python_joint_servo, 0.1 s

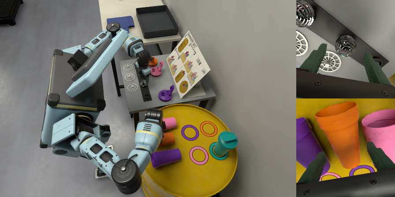R joints 147 55 -118 122 -85 76 -114, 454 -256 107, 14 -1 -99, 4 100 0, 80. L joints 127 47 -99 114 -85 85 -89, 461 205 79, 0 -1 -100, 42 -91 1, 72. Torso joints 398. Base. Camera 289 -697 1078, 13 58 -80, 98 -21 1
right.servo_j([2.568, 0.958, -2.053, 2.137, -1.482, 1.320, -1.987])
right.gripper.move(0.080)
left.servo_j([2.217, 0.822, -1.728, 1.995, -1.483, 1.485, -1.546])
left.gripper.move(0.072)
torso.move(0.398)
base.move(0.000, 0.000, 0.000)

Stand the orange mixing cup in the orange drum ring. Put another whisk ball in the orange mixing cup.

right.servo_j([2.555, 0.949, -2.052, 2.113, -1.486, 1.313, -2.010])
left.servo_j([2.209, 0.822, -1.731, 1.994, -1.491, 1.479, -1.546])
